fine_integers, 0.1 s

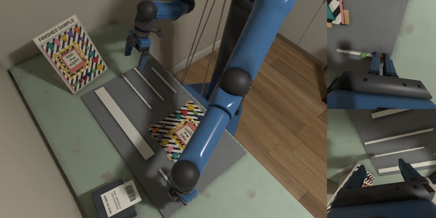R 435 -115 926, 37 0 -93, 0 100 0, 94. L 608 435 830, 0 0 -100, -1 100 0, 15. Base. Camera 768 560 1692, -32 -43 -84, -81 59 0
43505,-11457,92628,-49,27609,50,9350,60758,43501,82988,176,-31403,-68,1456,0,0,0

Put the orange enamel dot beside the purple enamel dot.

43525,-11442,92619,-48,27611,49,9350,60745,43466,83301,177,-31416,-82,994,11,14,2
